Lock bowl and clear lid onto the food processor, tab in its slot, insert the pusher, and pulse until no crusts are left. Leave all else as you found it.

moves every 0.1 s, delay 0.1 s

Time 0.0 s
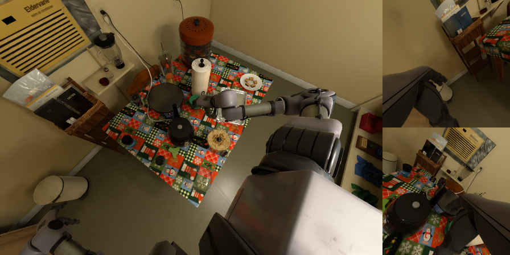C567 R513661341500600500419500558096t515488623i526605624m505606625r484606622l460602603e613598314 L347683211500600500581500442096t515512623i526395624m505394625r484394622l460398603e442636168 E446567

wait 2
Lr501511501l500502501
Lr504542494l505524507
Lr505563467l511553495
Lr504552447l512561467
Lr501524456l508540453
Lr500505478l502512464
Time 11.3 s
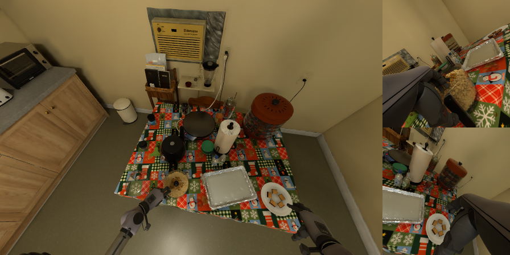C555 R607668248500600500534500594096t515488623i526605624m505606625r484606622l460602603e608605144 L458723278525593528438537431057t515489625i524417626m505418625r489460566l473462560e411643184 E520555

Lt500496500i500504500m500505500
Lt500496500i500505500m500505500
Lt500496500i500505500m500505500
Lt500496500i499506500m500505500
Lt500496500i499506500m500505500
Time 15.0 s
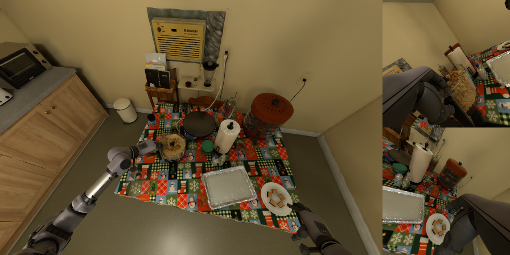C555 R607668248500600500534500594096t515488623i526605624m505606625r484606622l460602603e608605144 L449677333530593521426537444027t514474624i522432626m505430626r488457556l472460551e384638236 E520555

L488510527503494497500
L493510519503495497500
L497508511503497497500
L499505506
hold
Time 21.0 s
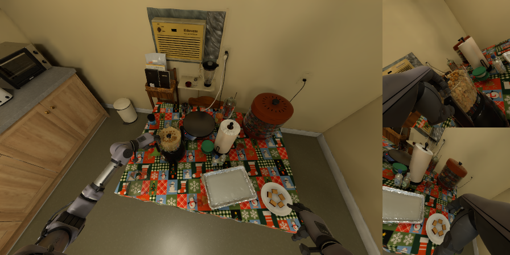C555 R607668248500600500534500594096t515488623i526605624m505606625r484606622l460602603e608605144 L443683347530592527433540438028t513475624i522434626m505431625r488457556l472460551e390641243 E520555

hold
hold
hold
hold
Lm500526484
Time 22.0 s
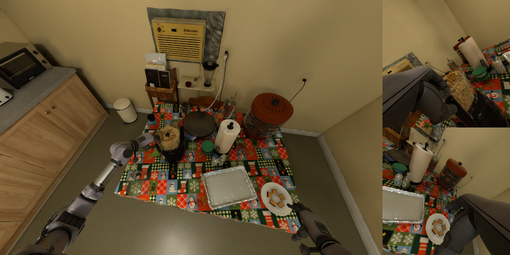C555 R607668248500600500534500594096t515488623i526605624m505606625r484606622l460602603e608605144 L443683347530592527433540438027t520476624i522433626m505434625r488457556l472460551e390641243 E520555

hold
hold
hold
hold
hold
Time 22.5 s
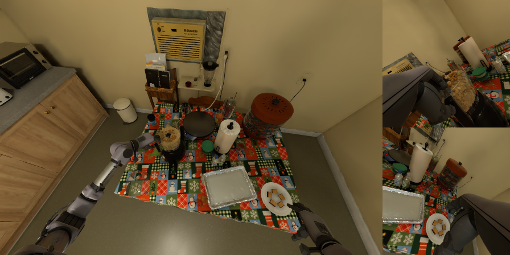C555 R607668248500600500534500594096t515488623i526605624m505606625r484606622l460602603e608605144 L443683347530592527433540438027t515475624i522433626m505432625r488457556l472460551e390641243 E520555

hold
hold
hold
hold
hold
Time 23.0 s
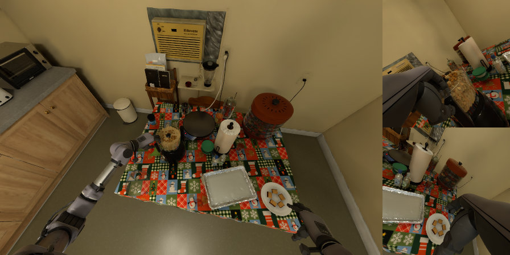C555 R607668248500600500534500594096t515488623i526605624m505606625r484606622l460602603e608605144 L443683347530592527433540438027t515475624i522433626m505432625r488457556l472460551e390641243 E520555

hold
hold
hold
hold
hold
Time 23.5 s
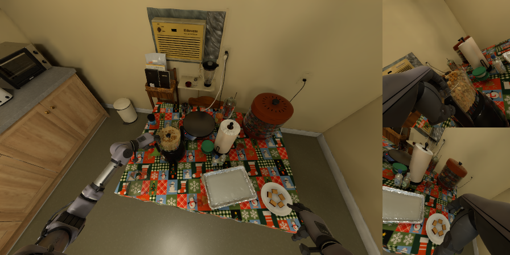C555 R607668248500600500534500594096t515488623i526605624m505606625r484606622l460602603e608605144 L443683347530592527433540438027t515475624i522433626m505432625r488457556l472460551e390641243 E520555

hold
hold
hold
hold
hold
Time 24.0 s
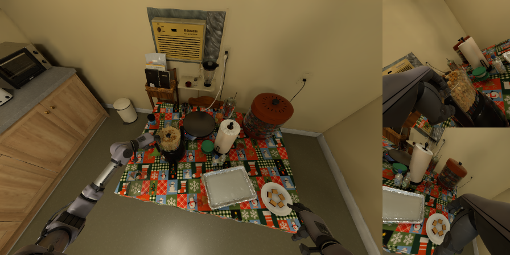C555 R607668248500600500534500594096t515488623i526605624m505606625r484606622l460602603e608605144 L443683347530592527433540438027t515475624i522433626m505432625r488457556l472460551e390641243 E520555

hold
hold
hold
hold
hold
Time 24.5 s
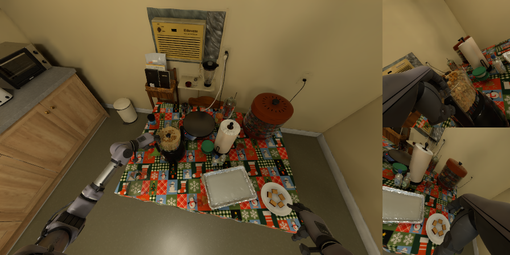C555 R607668248500600500534500594096t515488623i526605624m505606625r484606622l460602603e608605144 L443683347530592527433540438027t515475624i522433626m505432625r488457556l472460551e390641243 E520555

hold
hold
hold
hold
hold
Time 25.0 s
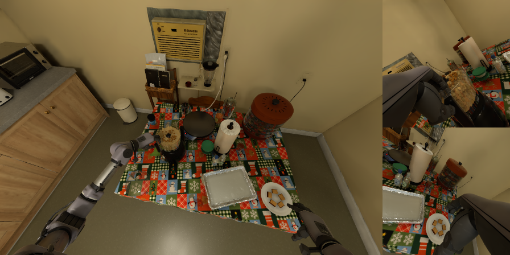C555 R607668248500600500534500594096t515488623i526605624m505606625r484606622l460602603e608605144 L443683347530592527433540438027t515475624i522433626m505432625r488457556l472460551e390641243 E520555

hold
hold
hold
hold
hold
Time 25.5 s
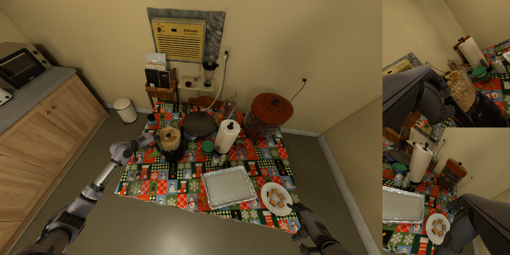C555 R607668248500600500534500594096t515488623i526605624m505606625r484606622l460602603e608605144 L443683347530592527433540438027t515475624i522433626m505432625r488457556l472460551e390641243 E520555

hold
hold
hold
hold
hold
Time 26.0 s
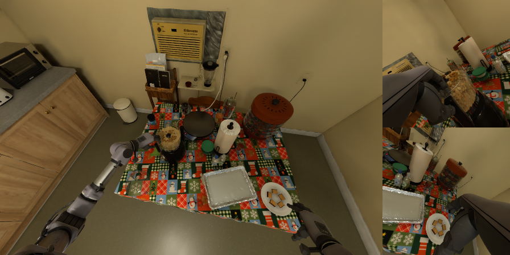C555 R607668248500600500534500594096t515488623i526605624m505606625r484606622l460602603e608605144 L443683347530592527433540438027t515475624i522433626m505432625r488457556l472460551e390641243 E520555

hold
hold
hold
hold
hold
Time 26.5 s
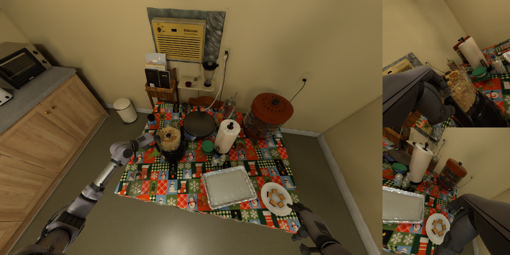C555 R607668248500600500534500594096t515488623i526605624m505606625r484606622l460602603e608605144 L443683347530592527433540438027t515475624i522433626m505432625r488457556l472460551e390641243 E520555

hold
hold
hold
hold
hold
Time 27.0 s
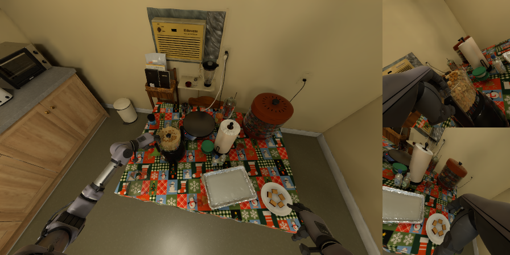C555 R607668248500600500534500594096t515488623i526605624m505606625r484606622l460602603e608605144 L443683347530592527433540438027t515475624i522433626m505432625r488457556l472460551e390641243 E520555

hold
hold
hold
hold
hold
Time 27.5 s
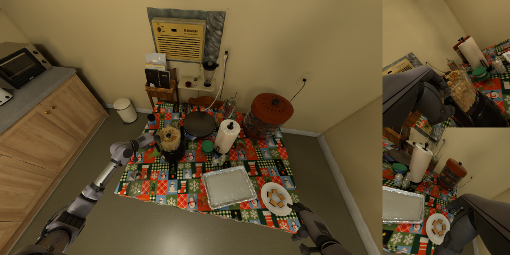C555 R607668248500600500534500594096t515488623i526605624m505606625r484606622l460602603e608605144 L443683347530592527433540438027t515475624i522433626m505432625r488457556l472460551e390641243 E520555

hold
hold
hold
hold
hold
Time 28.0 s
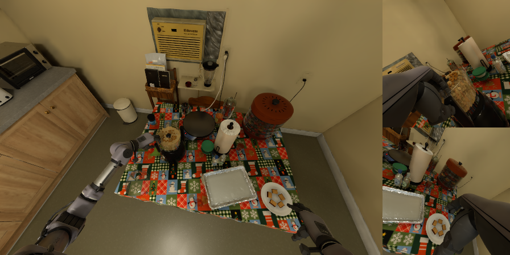C555 R607668248500600500534500594096t515488623i526605624m505606625r484606622l460602603e608605144 L443683347530592527433540438027t515475624i522433626m505432625r488457556l472460551e390641243 E520555

hold
hold
hold
hold
hold
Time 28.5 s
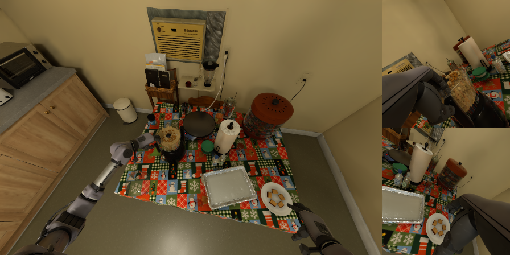C555 R607668248500600500534500594096t515488623i526605624m505606625r484606622l460602603e608605144 L443683347530592527433540438027t515475624i522433626m505432625r488457556l472460551e390641243 E520555

hold
hold
hold
Lt511443465i497535482m500528483
hold
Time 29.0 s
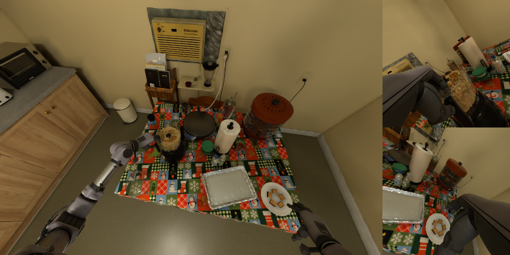C555 R607668248500600500534500594096t515488623i526605624m505606625r484606622l460602603e608605144 L443683347530592527433540438027t515475624i522433626m505432625r488457556l472460551e390641243 E520555

hold
hold
hold
hold
hold
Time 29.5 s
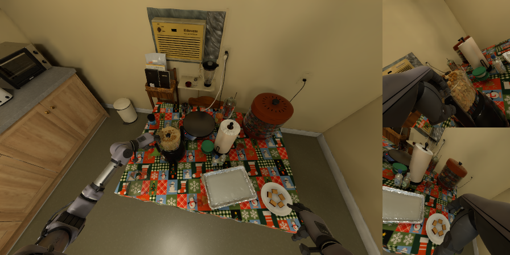C555 R607668248500600500534500594096t515488623i526605624m505606625r484606622l460602603e608605144 L443683347530592527433540438027t516475624i522433626m505432625r488457556l472460551e390641243 E520555

hold
hold
hold
hold
hold
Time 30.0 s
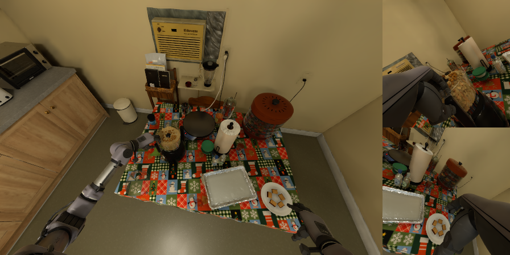C555 R607668248500600500534500594096t515488623i526605624m505606625r484606622l460602603e608605144 L443683347530592527433540438027t516475624i522433626m505432625r488457556l472460551e390641243 E520555

hold
hold
hold
hold
hold
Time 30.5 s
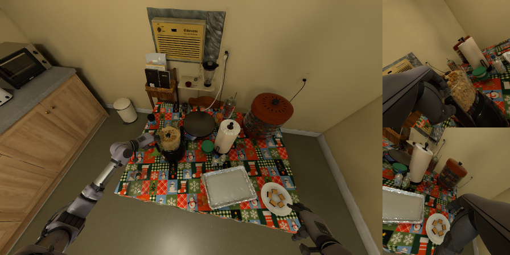C555 R607668248500600500534500594096t515488623i526605624m505606625r484606622l460602603e608605144 L443683347530592527433540438027t516475624i522433626m505432625r488457556l472460551e390641243 E520555

hold
hold
Lt508443465m500528484
hold
hold
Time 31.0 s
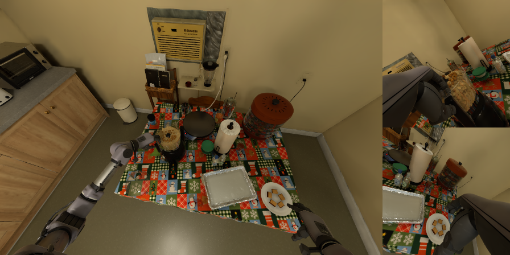C555 R607668248500600500534500594096t515488623i526605624m505606625r484606622l460602603e608605144 L443683347530592527433540438027t516475624i522433626m505432625r488457556l472460551e390641243 E520555

hold
hold
hold
hold
hold
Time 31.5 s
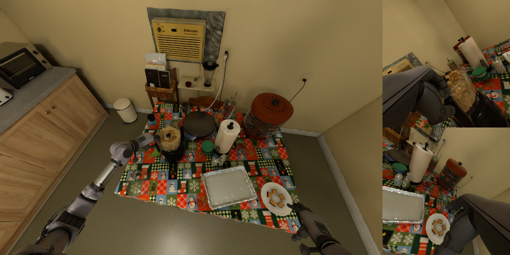C555 R607668248500600500534500594096t515488623i526605624m505606625r484606622l460602603e608605144 L443683347530592527433540438027t515475624i522434626m505432625r488457556l472460551e390641243 E520555

hold
hold
hold
hold
hold
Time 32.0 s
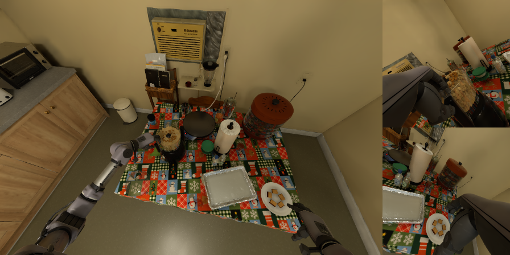C555 R607668248500600500534500594096t515488623i526605624m505606625r484606622l460602603e608605144 L443683347530592527433540438027t515475624i522434626m505432625r488457556l472460551e390641243 E520555

hold
hold
hold
hold
hold
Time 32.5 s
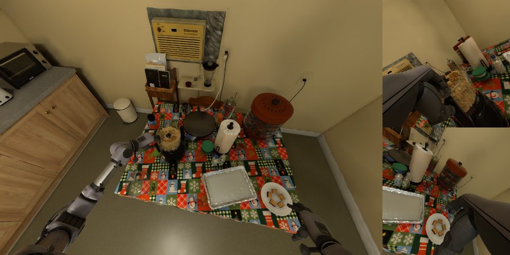C555 R607668248500600500534500594096t515488623i526605624m505606625r484606622l460602603e608605144 L443683347530592527433540438027t515475624i522434626m505432625r488457556l472460551e390641243 E520555

hold
hold
hold
hold
hold
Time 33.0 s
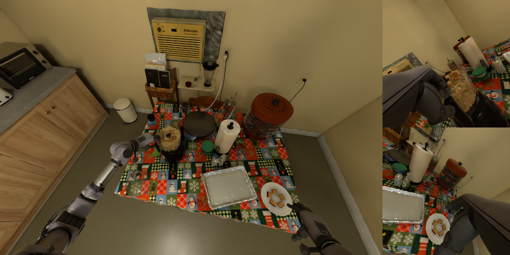C555 R607668248500600500534500594096t515488623i526605624m505606625r484606622l460602603e608605144 L443683347530592527433540438027t515475624i522434626m505432625r488457556l472460551e390641243 E520555

hold
hold
hold
hold
hold
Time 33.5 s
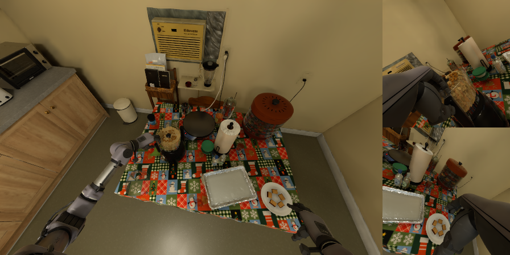C555 R607668248500600500534500594096t515488623i526605624m505606625r484606622l460602603e608605144 L443683347530592527433540438027t515475624i522434626m505432625r488457556l472460551e390641243 E520555

hold
hold
hold
hold
hold
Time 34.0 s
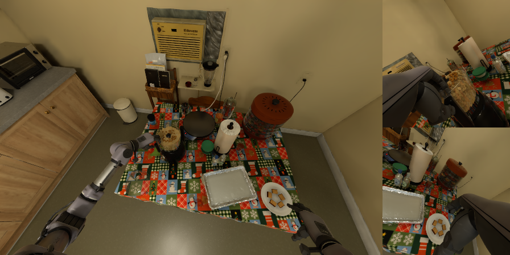C555 R607668248500600500534500594096t515488623i526605624m505606625r484606622l460602603e608605144 L443683347530592527433540438027t515475624i522434626m505432625r488457556l472460551e390641243 E520555

hold
hold
hold
hold
hold
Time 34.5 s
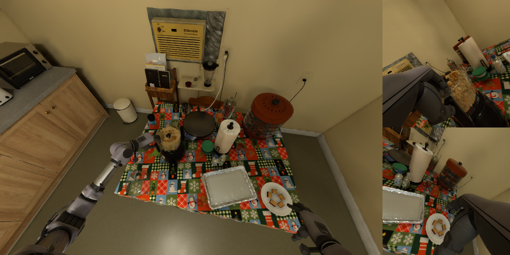C555 R607668248500600500534500594096t515488623i526605624m505606625r484606622l460602603e608605144 L443683347530592527433540438027t515475624i522434626m505432625r488457556l472460551e390641243 E520555

hold
hold
hold
hold
hold
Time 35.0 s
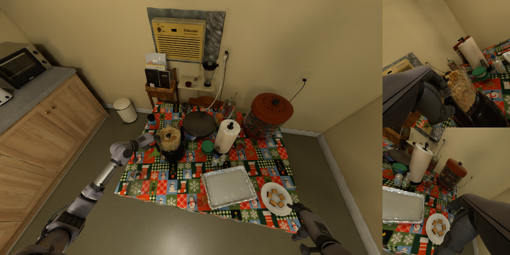C555 R607668248500600500534500594096t515488623i526605624m505606625r484606622l460602603e608605144 L443683347530592527433540438027t515475624i522434626m505432625r488457556l472460551e390641243 E520555

hold
hold
hold
hold
hold
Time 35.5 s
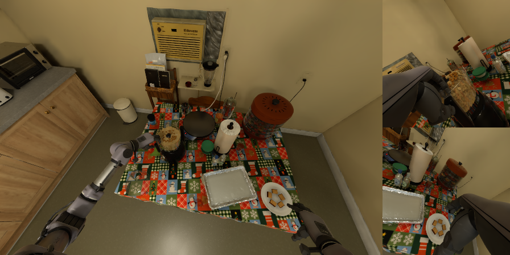C555 R607668248500600500534500594096t515488623i526605624m505606625r484606622l460602603e608605144 L443683347530592527433540438027t515475624i522434626m505432625r488457556l472460551e390641243 E520555

hold
hold
hold
hold
hold
